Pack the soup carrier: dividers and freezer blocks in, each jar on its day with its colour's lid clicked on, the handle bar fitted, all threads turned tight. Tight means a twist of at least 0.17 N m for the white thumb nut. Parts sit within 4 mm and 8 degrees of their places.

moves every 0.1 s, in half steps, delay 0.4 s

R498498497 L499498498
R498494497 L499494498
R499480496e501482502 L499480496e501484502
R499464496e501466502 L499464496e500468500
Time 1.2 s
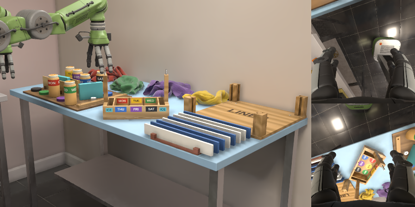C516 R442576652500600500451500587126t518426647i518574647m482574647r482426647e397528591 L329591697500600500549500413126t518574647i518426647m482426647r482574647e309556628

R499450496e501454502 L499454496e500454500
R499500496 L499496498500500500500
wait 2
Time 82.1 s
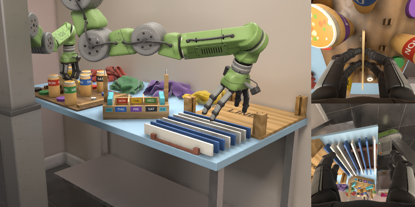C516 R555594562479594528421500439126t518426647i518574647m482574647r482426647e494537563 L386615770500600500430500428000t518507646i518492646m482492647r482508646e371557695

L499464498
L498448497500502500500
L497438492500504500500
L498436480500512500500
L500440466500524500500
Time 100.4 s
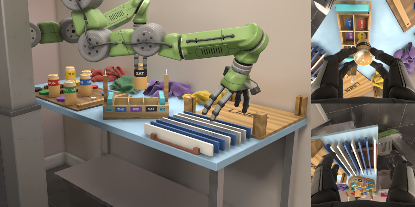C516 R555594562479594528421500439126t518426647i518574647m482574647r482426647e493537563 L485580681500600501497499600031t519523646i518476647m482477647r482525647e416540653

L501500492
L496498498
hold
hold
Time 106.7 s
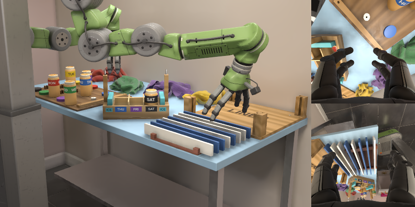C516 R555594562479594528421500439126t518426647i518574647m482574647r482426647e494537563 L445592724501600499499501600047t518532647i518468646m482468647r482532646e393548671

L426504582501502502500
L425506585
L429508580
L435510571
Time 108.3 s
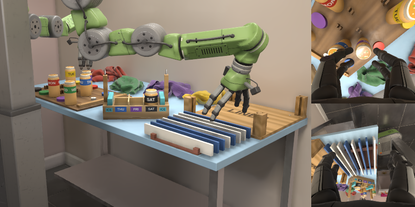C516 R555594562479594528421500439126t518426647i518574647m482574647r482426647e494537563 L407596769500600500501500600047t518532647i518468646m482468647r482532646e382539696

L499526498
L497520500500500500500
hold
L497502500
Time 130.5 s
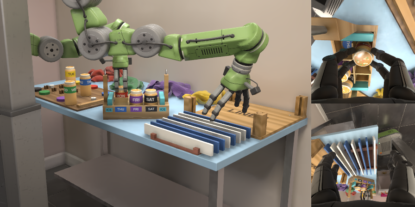C516 R555594562479594528421500439126t518426647i518574647m482574647r482426647e494538563 L461605683501600499496501600038t519527646i518473646m482473647r482526646e392557649

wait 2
L497482500
L497466502
L495452506
L492446516t500503500i500497500m500497500r500503500
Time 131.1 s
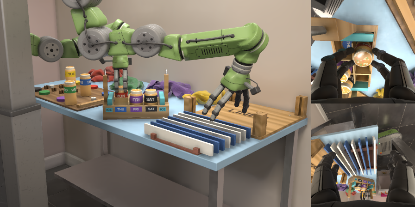C516 R555594562479594528421500439126t518426647i518574647m482574647r482426647e494538563 L460605683501600499496501600042t518529647i518471646m482471647r482529646e392557649

L484450533
L473458551500502500500
L455472571
L441484583
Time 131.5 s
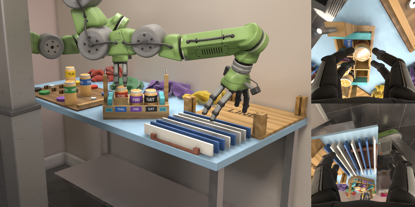C516 R555594562479594528421500439126t518426647i518574647m482574647r482426647e494538563 L460597684501600499496501600041t518529647i518471646m482471647r482528646e393554649

L431494586501502502500
L426500586
L425504585501502502500
L424504583503502500500e479492532
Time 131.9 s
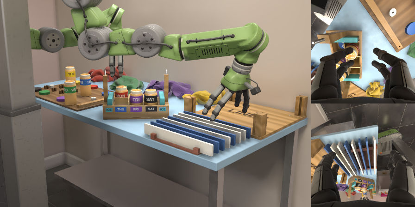C516 R555594562479594528421500439126t518426647i518574647m482574647r482426647e494538563 L453590697501600499497501600047t518531647i518469646m482468647r482531646e392548654

L423506582503502500500e480492534
L423510582e482494537
L423514582501502502500e483496542
L425512580e484496543
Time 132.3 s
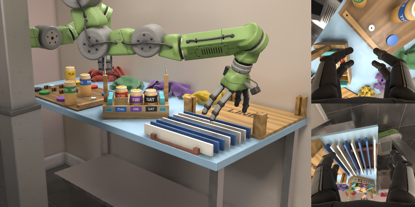C516 R555594562479594528421500439126t518426647i518574647m482574647r482426647e494538563 L436590718501600499498501600047t518531647i518469646m482468647r482531646e386546662

L430512574503502500500e483494539
L437512564503502500500
L452510546
L468508530
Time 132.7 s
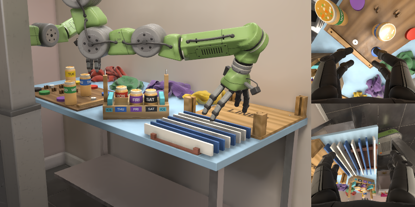C516 R555594562479594528421500439126t518426647i518574647m482574647r482426647e494538563 L420593736500600499500501600047t518531647i518469646m482468647r482531646e382545671

L483504514
L493500505
L497500500500502500500
hold
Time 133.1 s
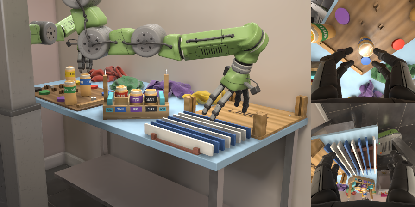C516 R555594562479594528421500439126t518426647i518574647m482574647r482426647e494538563 L410595746500600499501501600047t518531647i518469646m482468647r482531646e379544676

hold
L499510498
L499520498
L499528498
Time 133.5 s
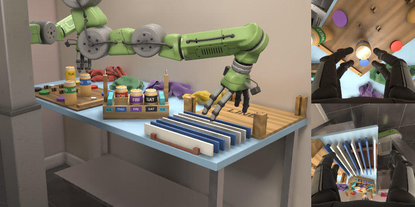C516 R555594562479594528421500439126t518426647i518574647m482574647r482426647e494538563 L409596748500600500501500600047t518531647i518469646m482468647r482531646e379544678

L500530500
L497528500
L497520500
L497510500
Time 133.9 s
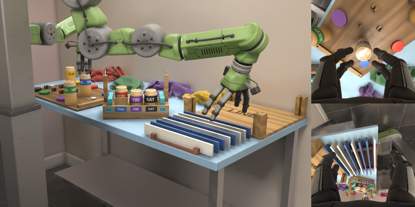C516 R555594562479594528421500439126t518426647i518574647m482574647r482426647e494538563 L409600748500600500501500600047t518531647i518469646m482468647r482531646e379546677

hold
L497500500
Lt500497500i500502500m500503500r500498500
Lt500495500i500505500m500505500r500496500
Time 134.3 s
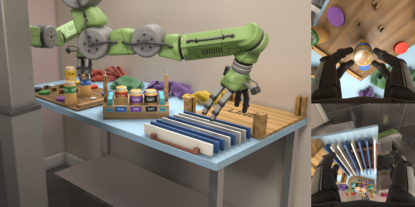C516 R555594562479594528421500439126t518426647i518574647m482574647r482426647e494538563 L409604748500600500501500600047t518531647i518469646m482468647r482531646e379548677

hold
Lt500495500i500505500m500505500r500496500
Lt500495500i500504500m500505500r500496500
Lt500495500i500504500m500505500r500496500
Lt500501500i500505500m500501500r500496500
Li500499500r500496501
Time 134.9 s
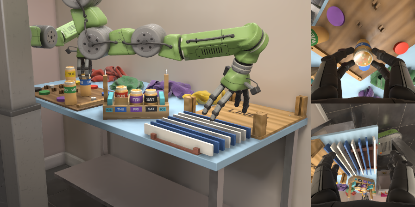C516 R555594562479594528421500439126t518426647i518574647m482574647r482426647e494538563 L409604748500600500501500600039t518527647i518473646m482473647r482528646e379548677

Lt500494498i500507498m500508498r500494499
Lt500491498i500509498m500510498r500492498
Lm500510497r500492497
Lt500493498i500511497m500511497r500490497
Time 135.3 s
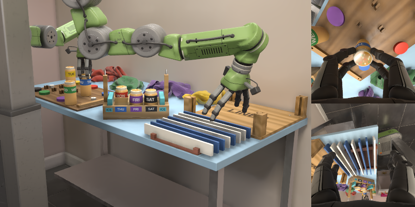C516 R555594562479594528421500439126t518426647i518574647m482574647r482426647e494538563 L409604748500600500501500600035t518526647i518475647m482475647r482525647e379548677

Lt500492497i500512496m500513496r500489496
Lt500491497i500513496m500514496r500487496
Lt500490497i500515495m500515495r500486495
L496498498t500489497i500516495m500516495r500485495
L496486498t500488496i500517494m500518494r500483494
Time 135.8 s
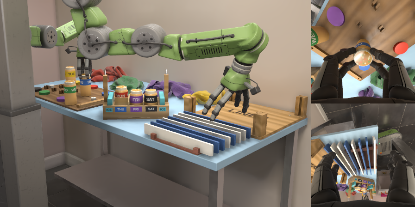C516 R555594562479594528421500439126t518426647i518574647m482574647r482426647e494538563 L409604748500600500501500600032t519523646i518475647m482476647r482525647e379548677

L499468498i500519494m500519493r500482494
L505448497t499487496i500520493m500520493r500481493
L513436491t499486495i500521492m500522492r500479492
L525434480500498500500t499485495i500523492r500478492
L537440466t499484495i500524491m500524491r500477492
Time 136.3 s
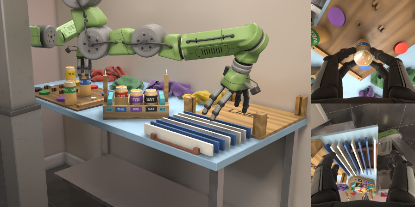C516 R555594562479594528421500439126t518426647i518574647m482574647r482426647e494538563 L409603748500600500501500600031t519522646i518475647m482476647r482524647e379548677

L550448450t499483494i500525490m500525490r500476491
L562454439500498500500i500527489m500527489r500474490
L567462433t499482493i500528489m500528488r500473489
L568468427t499481492i500529487m500529487r500472488
